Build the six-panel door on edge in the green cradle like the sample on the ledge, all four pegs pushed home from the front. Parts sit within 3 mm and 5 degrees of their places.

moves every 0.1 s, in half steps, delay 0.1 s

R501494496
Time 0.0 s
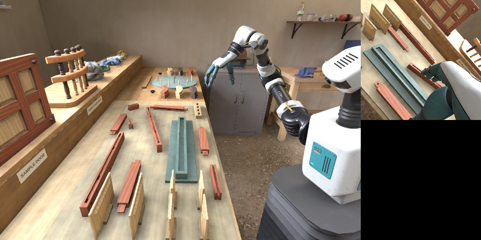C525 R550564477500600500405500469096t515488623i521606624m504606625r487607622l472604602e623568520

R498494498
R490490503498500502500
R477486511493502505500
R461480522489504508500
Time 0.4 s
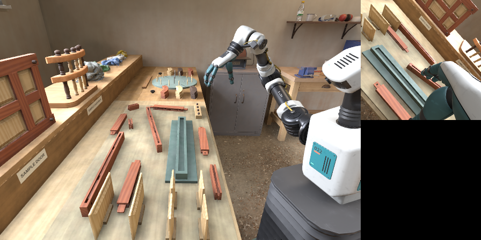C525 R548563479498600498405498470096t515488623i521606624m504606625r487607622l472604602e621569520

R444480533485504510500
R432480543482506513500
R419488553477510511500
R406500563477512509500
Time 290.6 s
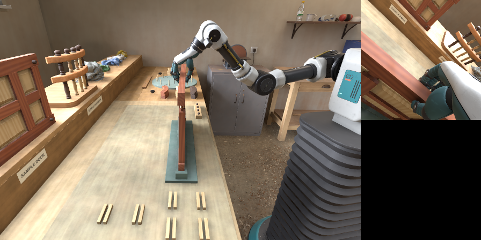C525 R506559471500600508400500494019t515530624i522564625m504564624r487562622l473564609e592560469

hold
hold
hold
R504494497t501517495m500496499r501495498
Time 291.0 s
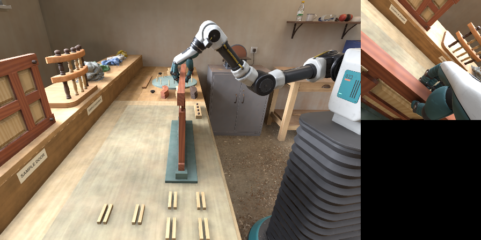C525 R507559471500600508400500494019t515530624i522564625m504564625r487562622l473564609e592560469

R504492497
R504490497
R504490497500498500500
hold
Rm500497499r500497499
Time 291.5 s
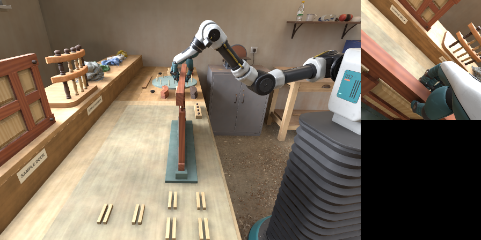C525 R506559471500600508400501494019t516530624i522564625m504563625r488561622l473564609e592560469

hold
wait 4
R504494497500498498500t501527489i499485495m501494498r500496498l500499500
R502492498500496498500t502535484i499481493m501492497r501495498
R502492500500496498500
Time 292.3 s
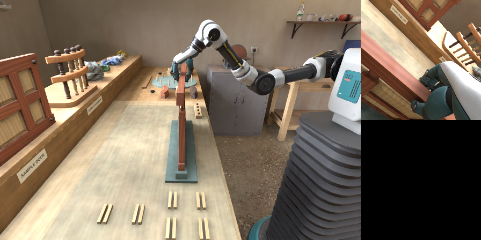C525 R507559471501600508400502493018t516530624i522564625m504563625r487561621l473563609e591559469

R502492500500496498500t502535484i498479492m500490497l500499500
hold
R504492497500498500500m500490496l500499500
hold
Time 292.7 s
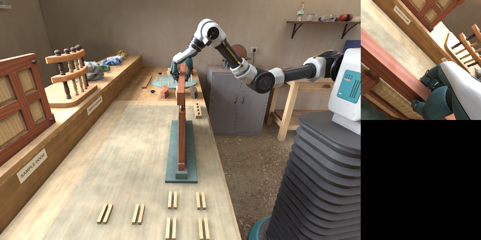C525 R506558471502600508400503490018t516531624i520564625m503563625r488561621l473562609e591558469

Ri501477491l500499500
hold
hold
hold
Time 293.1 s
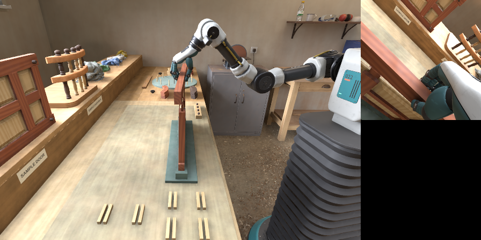C525 R506558471502600508401503490018t516531624i520564625m503563625r488561621l473561609e591558470

R504492497502498500500
R504492497502496502500
R506492497500494502500
R506496499500492502500
